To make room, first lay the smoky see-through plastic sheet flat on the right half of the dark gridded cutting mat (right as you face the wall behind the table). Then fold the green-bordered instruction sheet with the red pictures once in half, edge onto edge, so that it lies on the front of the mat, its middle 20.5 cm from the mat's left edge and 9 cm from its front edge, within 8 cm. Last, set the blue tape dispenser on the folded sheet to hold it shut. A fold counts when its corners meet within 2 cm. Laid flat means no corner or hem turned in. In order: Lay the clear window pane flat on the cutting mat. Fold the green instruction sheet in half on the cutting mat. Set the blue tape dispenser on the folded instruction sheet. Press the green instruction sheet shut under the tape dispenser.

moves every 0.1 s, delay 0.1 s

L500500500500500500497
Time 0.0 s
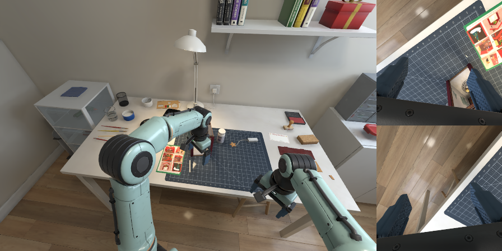C543 R570644305500600500439500579094e559577231 L511647357500600500439500579094e469568298

L501504501
L502510502501498499492
L505524505502496498500
L508539508503494496491
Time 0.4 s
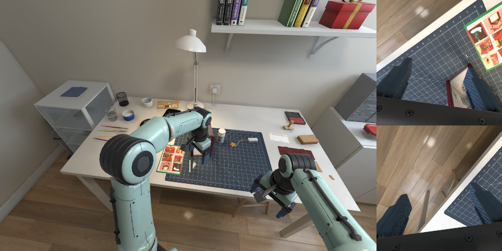C543 R570644305500600500439500579094e559577231 L511649357500600501438500579083e469568298

L511554512504492495500
L512564514505491494491
L513570515506490494500
L513571514506490494496
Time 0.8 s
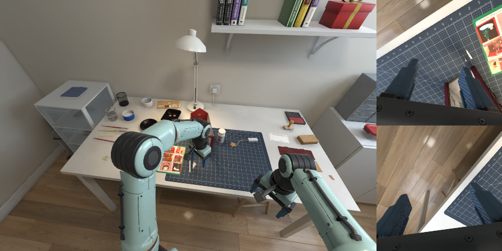C543 R570644305500600500439500579094e559577231 L514666361505600505432500573065e472570303

L512567513506491494500
L510561511505492495500
L507553508504495496500
L505546505
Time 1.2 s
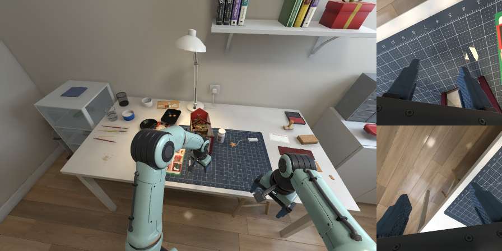C543 R570644305500600500439500579094e559577231 L518688365510599512425500566061e480579314

L502537502501498499500
L501530501
L501520500
L500512500
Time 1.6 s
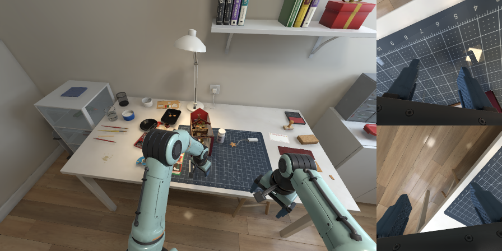C543 R570644305500600500439500579094e559577231 L519699365511599513424500565061e484584319

hold
hold
hold
hold
L500501500
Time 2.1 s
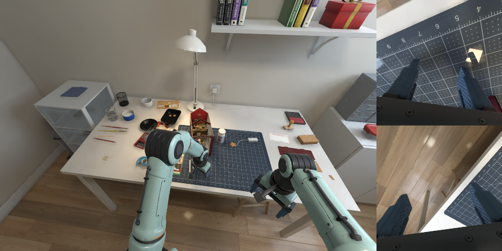C543 R570644305500600500439500579094e559577231 L519700366511599513424500565061e484584319

L500504500
L501506500
L500506500
L502505500
L506503500
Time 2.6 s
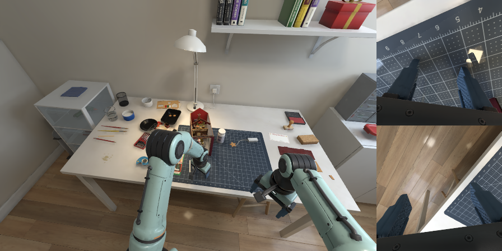C543 R570644305500600500439500579094e559577231 L519702365511599513424500565061e485585320

L513503499500501500497
L526502497500502499496
L538501494500503499500
L550499492500503500500
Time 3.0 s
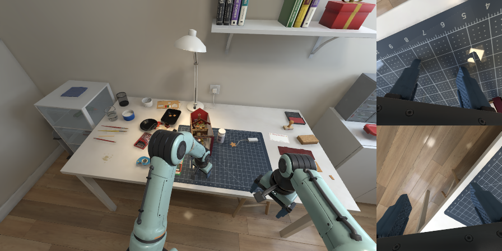C543 R570644305500600500439500579094e559577231 L523702365511599513424500565058e488586320

L556498492500503500500
L560497494500503500503
L559497496500503500500
L560498499500504499500
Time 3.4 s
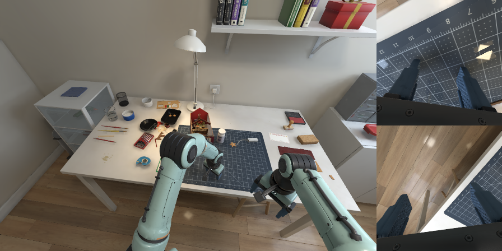C543 R570644305500600500439500579094e559577231 L538701363511599513426500568060e495589320

L560500502500504499500
L561501505500504499500
L560502508500503500500
L560502511500503500500
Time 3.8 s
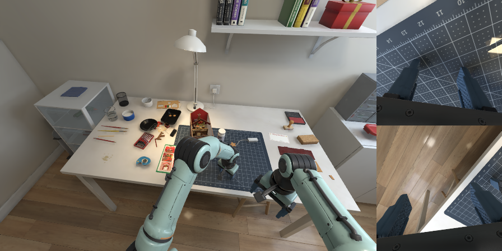C543 R570644305500600500439500579094e559577231 L559701364512599512429500571060e508598320

L558503513500503500500
L556503514501503500500
L550503513501503500500
L540502510
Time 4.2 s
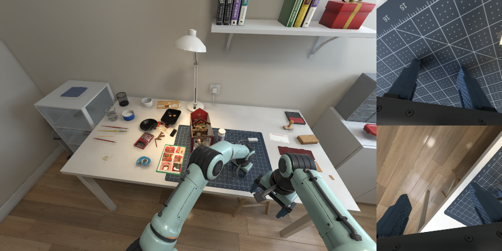C543 R570644305500600500439500579094e559577231 L575702368512599511431500573060e516607321

L528501507
L517501504500501499500
hold
hold
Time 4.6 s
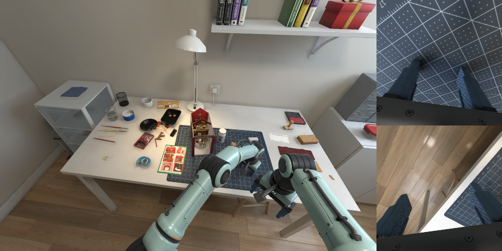C543 R570644305500600500439500579094e559577231 L585702370512599511433500574060e523618321

hold
hold
L500500501
L499494500
L496487499500498499497
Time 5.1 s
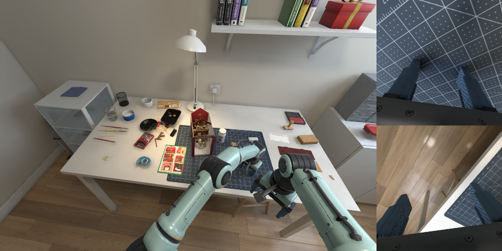C543 R570644305500600500439500579094e559577231 L586702371512599511433500574060e524619320

L489480496500489500500
L481479493499478501500
L471484489498463502500
L464490487497451502495
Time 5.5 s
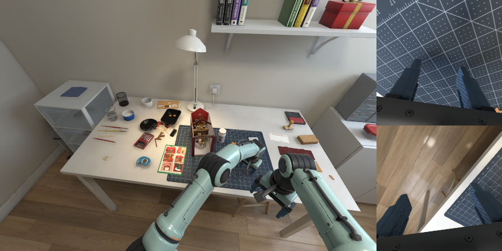C543 R570644305500600500439500579094e559577231 L583696369511599513424500565057e521610318

L459495487496443502500
L457497486495439501497
L456498486495437500500
L456498486495437500497
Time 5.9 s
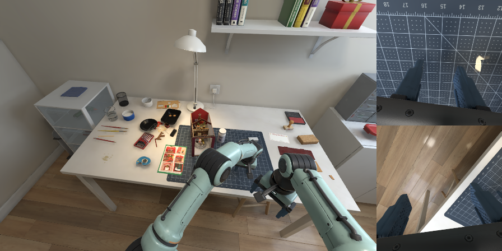C543 R570644305500600500439500579094e559577231 L570695365502599512401500510049e519600314

L456498485495437499500
L456498486496437499497
L456498485496437498500
L456498485496437497497
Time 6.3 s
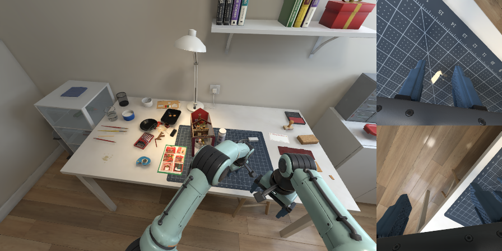C543 R570644305500600500439500579094e559577231 L557694360497600506416501445043e515593311

L456499486497437497500
L458501486497439496500
L463507488498446497500
L470513490499457497500
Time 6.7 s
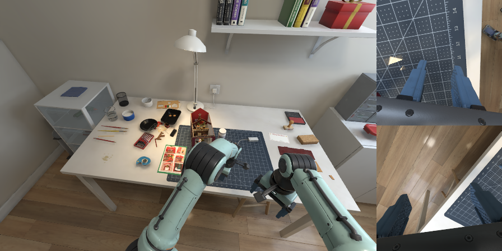C543 R570644305500600500439500579094e559577231 L545694356498600501462500408040e511587309

L481518493500472499500
L490520497
L496516499500494500500
hold
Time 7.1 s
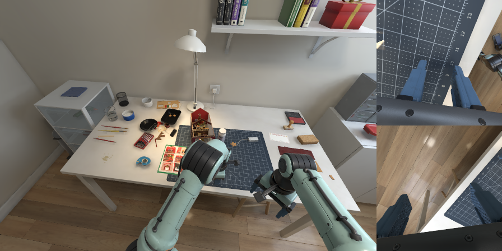C543 R570644305500600500439500579094e559577231 L537699354500600500499500400040e511587309

hold
hold
hold
L500501499
L500504499
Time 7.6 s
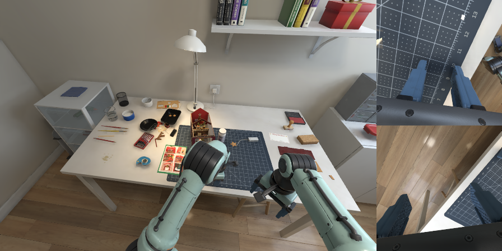C543 R570644305500600500439500579094e559577231 L537701354500600500501500400040e511587309

L500508499
L500509499
L500508500
L500507499
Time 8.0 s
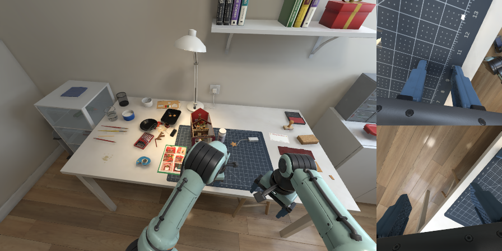C543 R570644305500600500439500579094e559577231 L537702353500600501500501400040e512588310

L500506500499500500492
L500504499
hold
L500503499
hold
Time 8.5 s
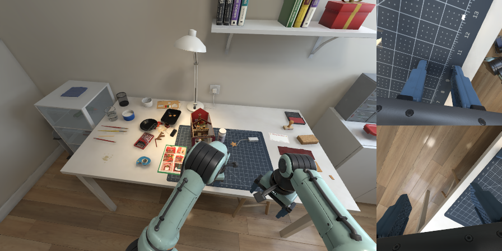C543 R570645305500600500439500579094e559577231 L537702354500600501501501400040e512588310

hold
L500503500499500500493
hold
L500503501500500500497
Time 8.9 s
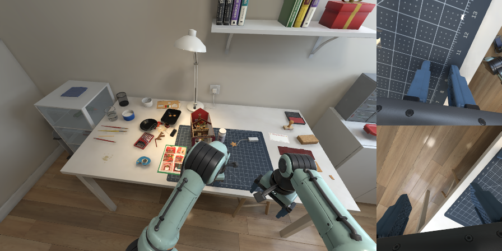C543 R570644305500600500439500579094e559577231 L537702353500600500500500400029e512588310

hold
L500504500500500500493
hold
L499503500500500500493
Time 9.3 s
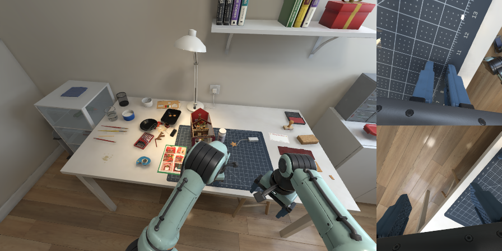C543 R570644305500600500439500579094e559577231 L537702353500600500500500400021e512588310

hold
L499503500500500500494
hold
L499503501500500500497
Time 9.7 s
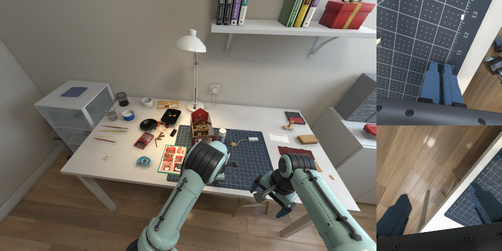C543 R570644305500600500439500579094e559577231 L537702353500600500500500400008e511588310

hold
L500503501500500500497
hold
hold
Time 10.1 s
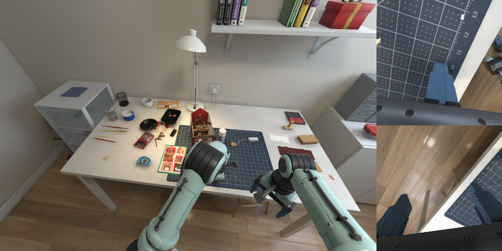C543 R570644305500600500439500579094e559577231 L537702353500600500501500400000e511588310

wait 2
L500501500
L502501500
L506500500500501500500
L514501500
L523501499500502500500
L529501499500502500500
